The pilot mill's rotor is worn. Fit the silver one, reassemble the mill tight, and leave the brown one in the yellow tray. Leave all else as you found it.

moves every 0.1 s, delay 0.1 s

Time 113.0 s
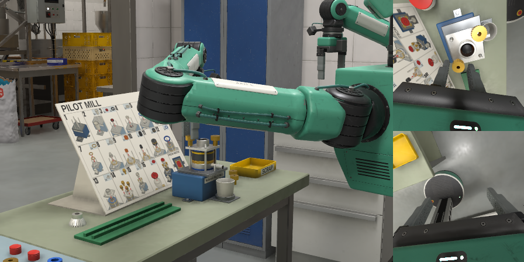C510 R609533712499600500569501572110e691513738 L494566623500600500541500409035e483528532

L500500499501558500500
L501499499501559500500
L501499499500559500500e499503502
L501499499500558501500
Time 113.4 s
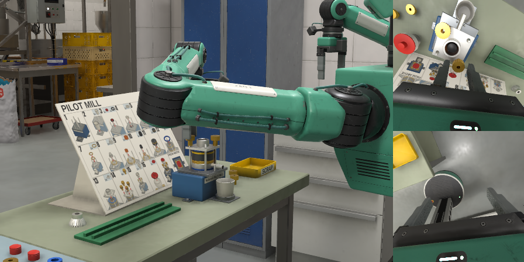C510 R609533712499600500569501572110e691513738 L494566623500600500455500411035e482531533

L501499500500558500500
L501500499500554500500
L500499499501534500500e500500501
hold
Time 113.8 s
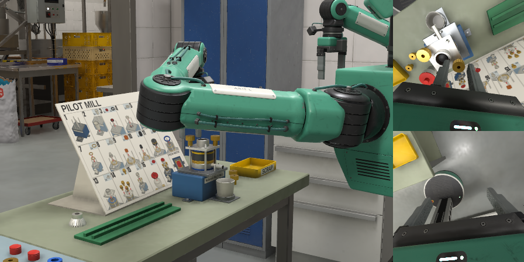C510 R609533712499600500569501572110e691513738 L494566623500600500403500475035e482532533

L501499499
hold
hold
hold
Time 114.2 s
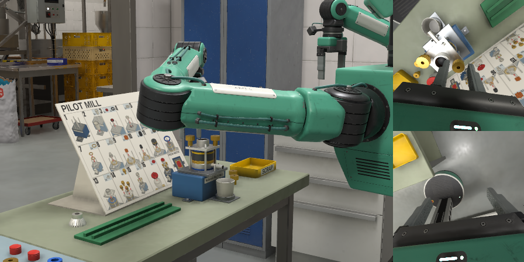C510 R609533712499600500569501572110e691513738 L494566623500600500401500486035e482532533

L501499499500476500465
L501499499500451500500
L501499500500443500500e500497502
L500499500499442500500
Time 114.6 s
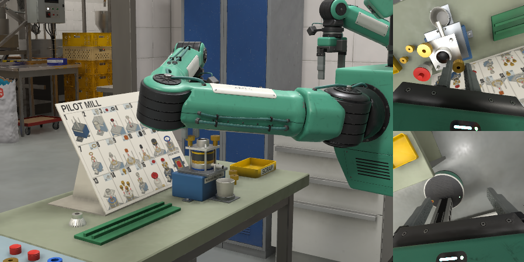C510 R609533712499600500569501572110e691513738 L494566623500600500418500443023e482532533

L500499499500442500500e501493501
L500499499500442500500
L500499499500441500500
L500499499500441500500
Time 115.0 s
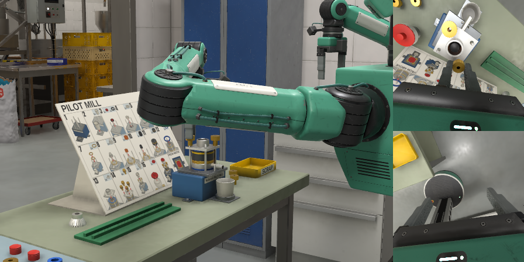C510 R609533712499600500569501572110e691513738 L494566623500600500492500400023e482529532

L500499499500442500500e501494501
L500499499500442500500
L500499499500442500500
L500499499500442500500e501494501
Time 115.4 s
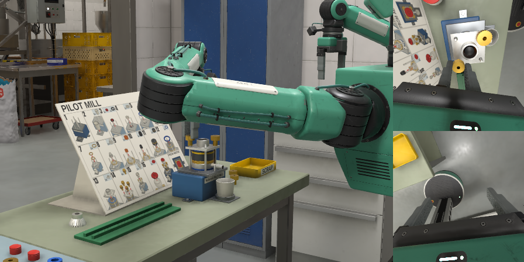C510 R609533712499600500569501572110e691513738 L494566624500600500572500430023e483528532

L501499499500442500500
L501499499500441500500
L501499498500442499500e501494501
L501499498500442499500
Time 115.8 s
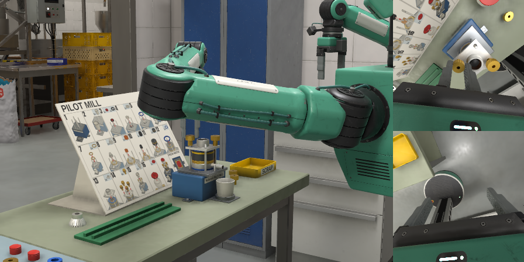C510 R608533712499600500569501572110e691513738 L494566624499600500599501511023e483526532

L501499498500442500500
L501499499500442499500
L501499499500442499500e501494501
L501499499500441500500
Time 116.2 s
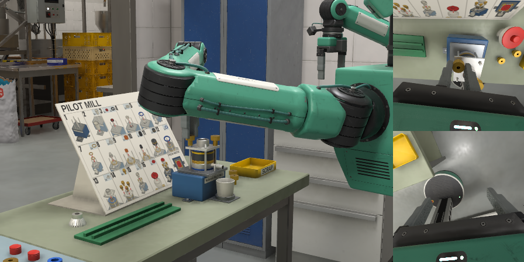C510 R609533712499600500569501572110e691513738 L494566624500600500555500583023e483524531

L501499499500441500500
L501499499500442499500e501495501
L501499499500442499500
L501499499500442500500
